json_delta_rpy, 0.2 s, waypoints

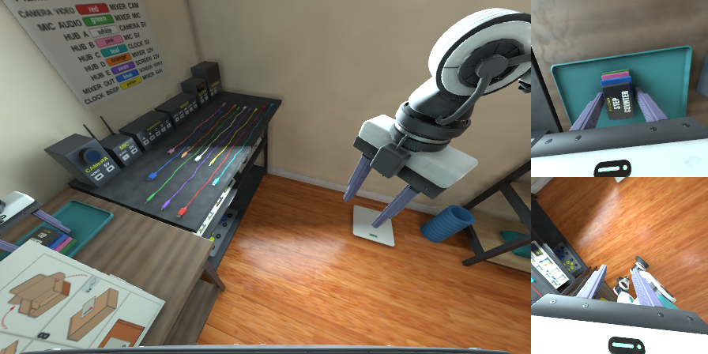R 349 -199 1053, 1 0 -100, -87 -50 -1, 60. L 375 658 826, 0 0 -100, -95 30 0, 73. Base. Head 0 47. Camera 150 0 1355, 68 0 -73, 0 -100 0

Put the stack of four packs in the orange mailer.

{"right": {"position": {"x": 0.0, "y": 0.0, "z": 0.3}}, "left": {"position": {"x": 0.0, "y": 0.0, "z": -5.0}, "rotation": {"roll": 0.0, "pitch": 0.0, "yaw": 0.1}}, "base": {"forward": 0.1, "left": 0.0, "turn_left": 0.0}, "head": {"pan": -0.1, "tilt": -0.2}}
